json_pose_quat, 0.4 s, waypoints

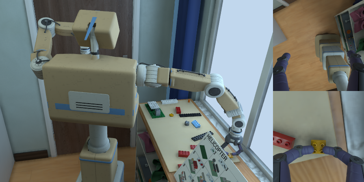R 63 -743 893, 0 0 -100, 3 -100 0, 17, tips 0 -18 130, 0 16 131. L 374 166 1181, 0 0 -100, 0 -100 0, 126, tips 0 75 146, 0 -74 147. Base. Camera -1081 -328 1857, 88 10 -46, 13 -99 3
{"right": {"position": [0.063, -0.743, 0.893], "rotation": [0.002, 1.000, 0.016, 0.002], "gripper": 0.017, "thumb": [0.000, -0.018, 0.130], "index": [0.000, 0.016, 0.131]}, "left": {"position": [0.374, 0.166, 1.181], "rotation": [0.001, -1.000, 0.000, 0.001], "gripper": 0.126, "thumb": [0.000, 0.075, 0.146], "index": [0.000, -0.074, 0.147]}, "base": [0.000, 0.000, 0.000]}

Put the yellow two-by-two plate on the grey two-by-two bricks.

{"right": {"position": [0.117, -0.677, 0.924], "rotation": [0.003, 0.987, 0.159, 0.001], "gripper": 0.002, "thumb": [0.000, -0.008, 0.124], "index": [0.000, 0.000, 0.122]}, "left": {"position": [0.373, 0.167, 1.182], "rotation": [0.000, -1.000, 0.000, 0.002]}}
